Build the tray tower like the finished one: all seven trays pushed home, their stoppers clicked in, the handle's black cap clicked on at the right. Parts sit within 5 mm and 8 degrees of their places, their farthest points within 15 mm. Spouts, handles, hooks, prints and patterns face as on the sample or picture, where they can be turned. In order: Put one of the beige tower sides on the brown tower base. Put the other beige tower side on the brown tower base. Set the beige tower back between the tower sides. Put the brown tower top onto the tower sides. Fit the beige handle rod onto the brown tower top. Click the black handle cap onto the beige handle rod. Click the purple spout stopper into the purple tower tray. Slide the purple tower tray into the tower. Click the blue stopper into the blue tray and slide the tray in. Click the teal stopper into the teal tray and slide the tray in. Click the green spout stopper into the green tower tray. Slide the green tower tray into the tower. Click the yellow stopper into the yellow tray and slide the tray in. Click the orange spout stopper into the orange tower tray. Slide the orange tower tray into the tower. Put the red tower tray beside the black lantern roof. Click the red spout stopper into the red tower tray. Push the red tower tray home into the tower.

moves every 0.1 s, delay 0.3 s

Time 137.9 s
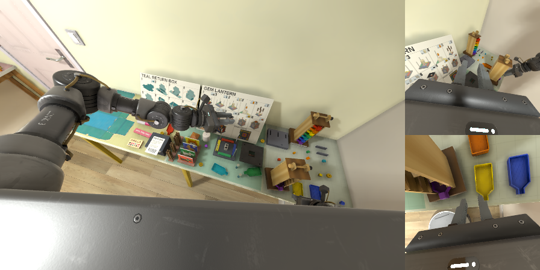C557 R624686281511589544598499479026e657575235 L533611348594528522523500403024e410567336

R557501493503513498500
R557500494504512498500
R556500494504511499500
R555500494504510499500
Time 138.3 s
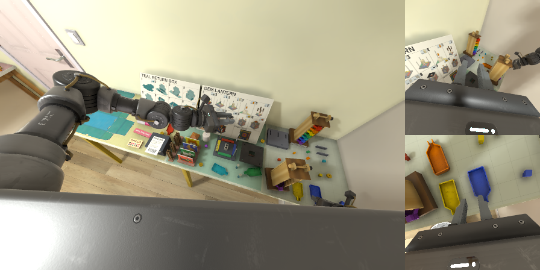C557 R648686279520587545592498462026e659567235 L533611348594528522523500403024e410567336

R548500494503508499500
R539500495502505499500
R523500497501503499500
R508500499
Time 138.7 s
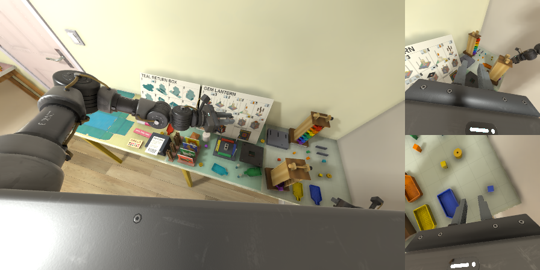C557 R673686276529584546585500447026e660565235 L533611348594528522523500403024e410567336

hold
R499499500
hold
hold
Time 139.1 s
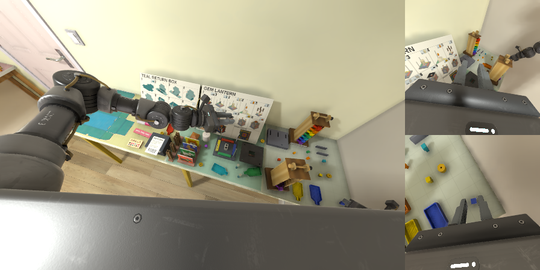C557 R683687275532583546582500443026e659566234 L533611348594528522523500403024e410567336

R501510501
R501518502500501500500
R500519502
R500513501
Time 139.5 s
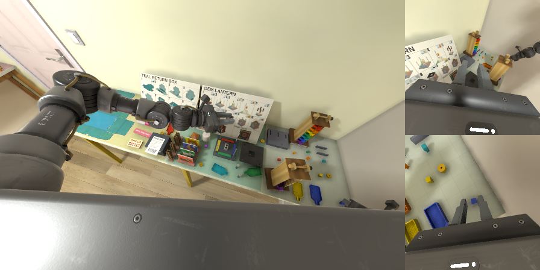C557 R683687275532583546582500443026e659568234 L533611348594528522523500403024e410567336

R500507500e498507503
hold
hold
hold
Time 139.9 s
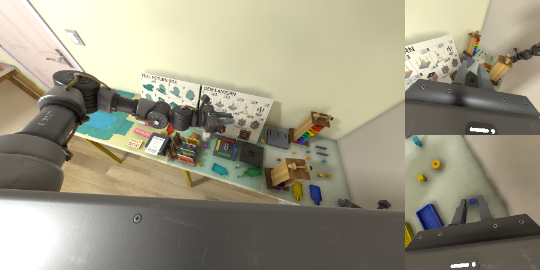C557 R684694275533583546581500442026e657574234 L533611348594528522523500403024e410567336

R500500499500500500474
hold
hold
hold
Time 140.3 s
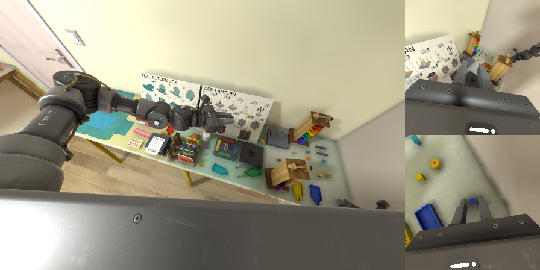C557 R684694275533583546581500442026e658574235 L533611348594528522523500403024e410567336

hold
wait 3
R495491500500499500500
R488483500499497500500
R473485500499491500500
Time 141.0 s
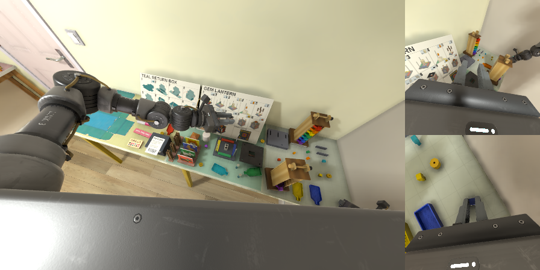C557 R684694275533583546581500442014e658574235 L533611348594528522523500403024e410567336

R457493500500486500500
R449497499500482500500
R448499499500481501500
R454499500501484501500
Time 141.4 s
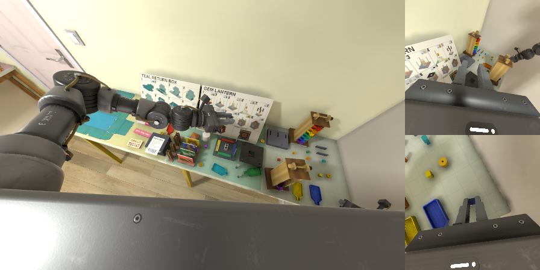C557 R678689275530583547585499447014e659569235 L533611348594528522523500403024e410567336

R464499500501489500500
R479500500501494500500
hold
hold
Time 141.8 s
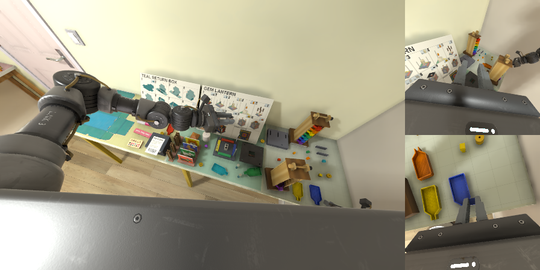C557 R655688275516583553596500471014e659570233 L533611348594528522523500403024e410567336

hold
hold
R500502500
R500506501
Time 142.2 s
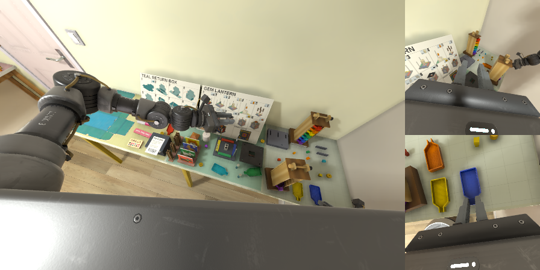C557 R652688275514583554597500474014e659570233 L533611348594528522523500403024e410567336

R500509501500499500500
R500509501
R500506500
hold
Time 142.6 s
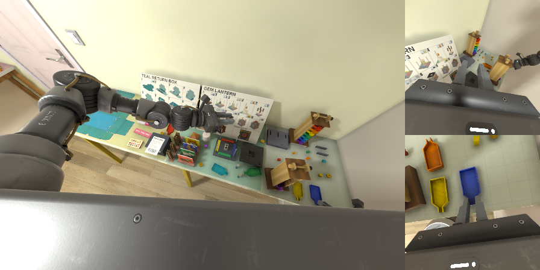C557 R652690275514583554597500474014e658572233 L533611348594528522523500403024e410567336

hold
hold
R500502500
R500505500
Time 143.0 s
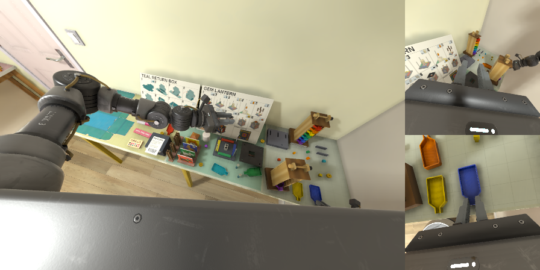C557 R652692275514583554597500475014e657574232 L533611348594528522523500403024e410567336

R500507500
R500508500
R500511500
R500514500
R500514500498500501500
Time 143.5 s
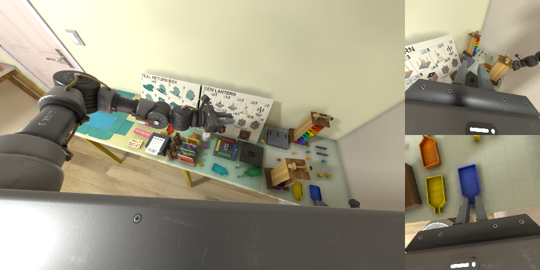C557 R652693275514582555597500475014e657575232 L533611348594528522523500403024e410567336

hold
hold
R500502500
R498491499
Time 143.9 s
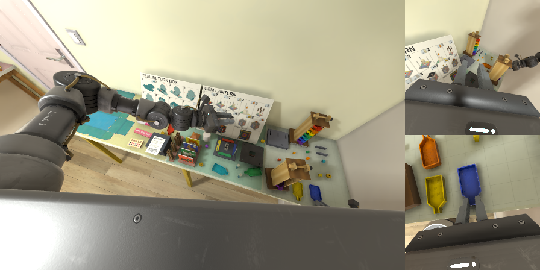C557 R653694276515582556597499475014e658576233 L534611348594527522523500403024e411567336

R487480494499499501500
R473473486500498500500
R459476479500496499500
R451481477501495500500
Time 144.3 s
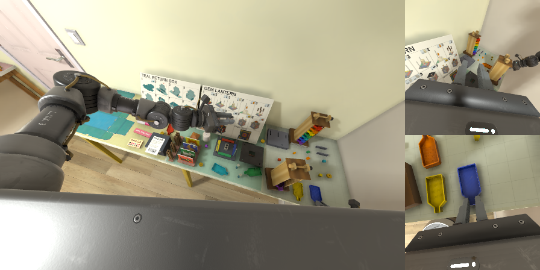C557 R652692275514583554597500475014e657574232 L533611348594528522523500403024e410567335

R447487480501495500500
R446490487500495500500
R445493496500494500500e491526491
R445495504500495500500e488532492
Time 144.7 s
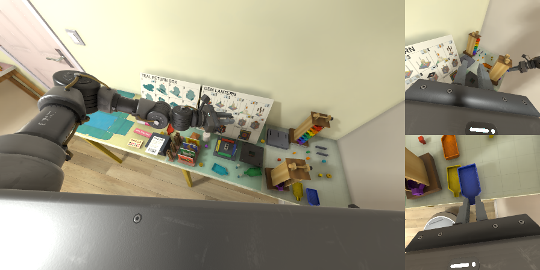C557 R634682267511583555598500481014e658571229 L533611348594527522523500403024e411567336

R449497510501496500500
R459499511500497500500
R477501507
R493501503
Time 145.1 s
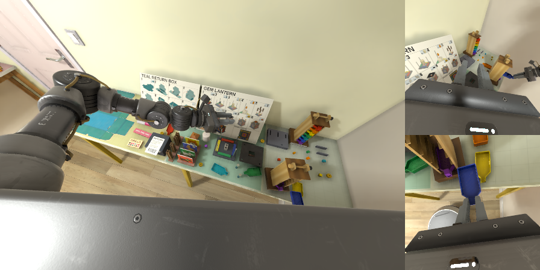C557 R613679265507583555599499487014e654580226 L533611348594528522523500403024e410567336

hold
hold
hold
hold
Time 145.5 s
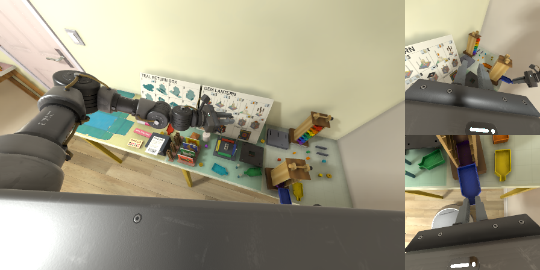C557 R603679268506583555599499490014e651588224 L533611348594528522523500403024e410567336

R500499506
R501499512501499500500
R502499515
R502499516
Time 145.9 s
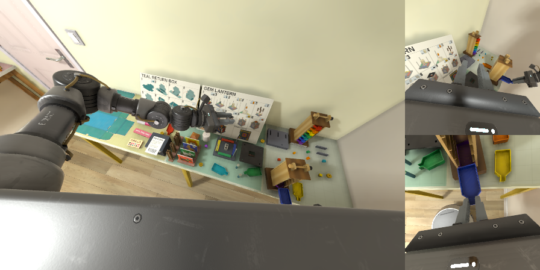C557 R603679268506583555599499490014e651588225 L533611348594528522523500403024e410567336

R502499517
R502500519
R502500523
R502500526
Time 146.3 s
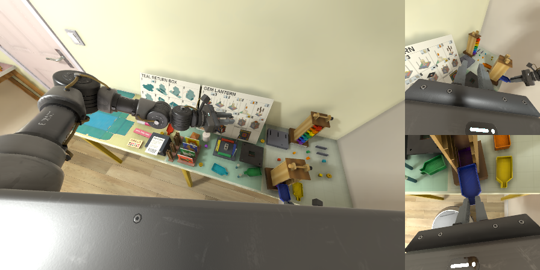C557 R603679275506583556600500491014e652587228 L533611348594528522523500403024e410567336

R502500525
R502501521
R502501516
R501500511
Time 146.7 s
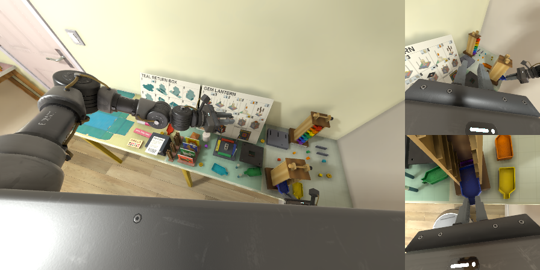C557 R604679284506583556600499491014e653587232 L533611348594528522523500403024e410567336

R500500506
R500500502500500500512
hold
hold
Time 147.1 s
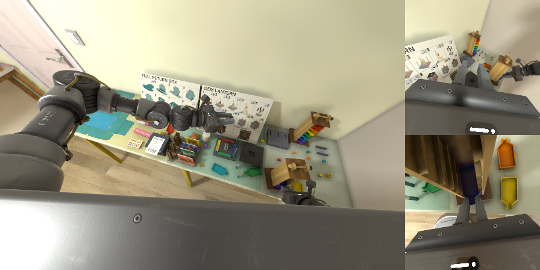C557 R605679291506583556600499491014e653586235 L533611348594528522523500403024e410567336

hold
hold
hold
R499498489
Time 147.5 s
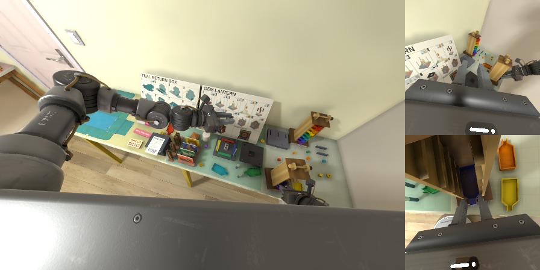C557 R605679291506583556600499491026e653586235 L533611348594528522523500403024e410567336

R501498480
R517499483499501501500
R536501495499502501500
R549503505499502500500
R553505511498502500500
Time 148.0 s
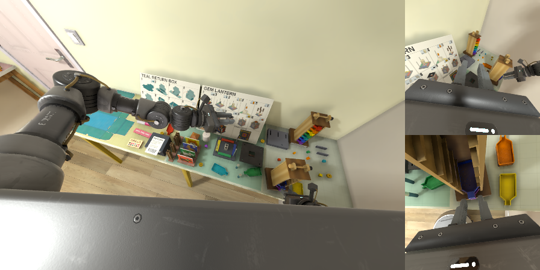C557 R606679286505583556600500491026e653586233 L533611348594528522523500403024e410567335

R553505513497502501500
R554504513497503501500
R554504515497503500500
R553504517497503500500
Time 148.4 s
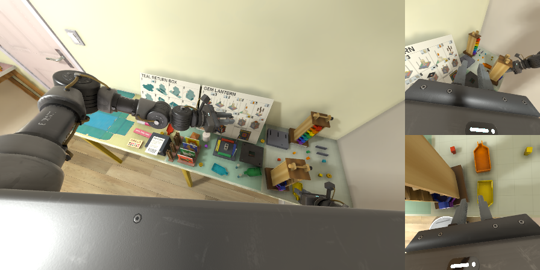C557 R626680288507584554599500488026e658573236 L533611348594528522523500403024e410567335

R549504522497503501500
R547504528497503500500
R543505533497503500500
R540504537497504500500
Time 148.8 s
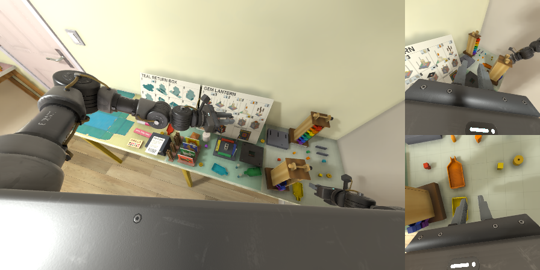C557 R649682296508586550599501484026e660565239 L533611348594528522523500403024e410567336

R537504539498503500500
R536504540498503500500e493522523
R536505540498503500500e491524529
R536504540498502500500
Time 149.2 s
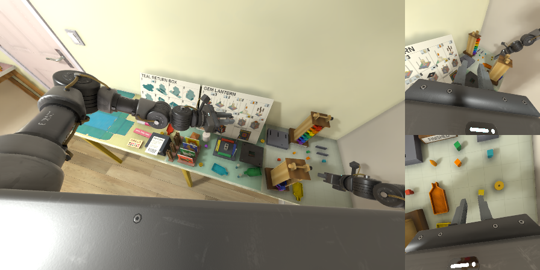C557 R667684310510588546598501479026e659569242 L533611348594528522523500403024e410567336

R532504535498502500500
R526502529
R514501516499501499500
R505500504
